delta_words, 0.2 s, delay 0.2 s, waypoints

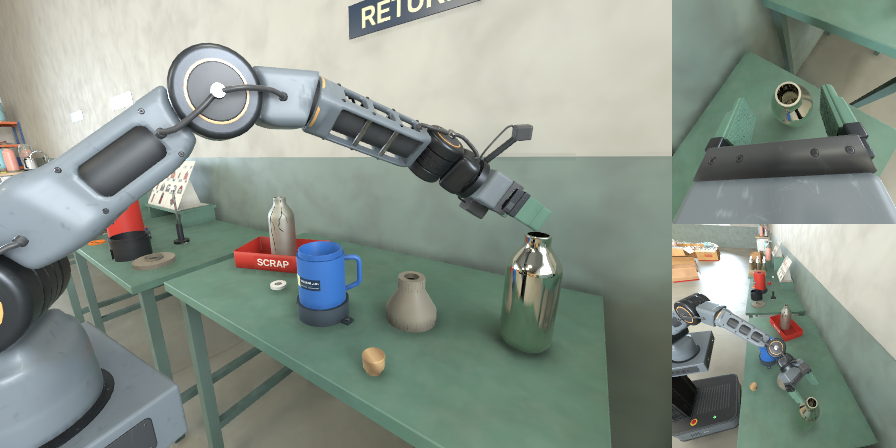R 318 131 518, 83 55 1, 1 0 -100, 81. Camera 399, -1 26 97, 100 4 0

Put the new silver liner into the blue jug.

R right 34 down 37 near 2 close 11
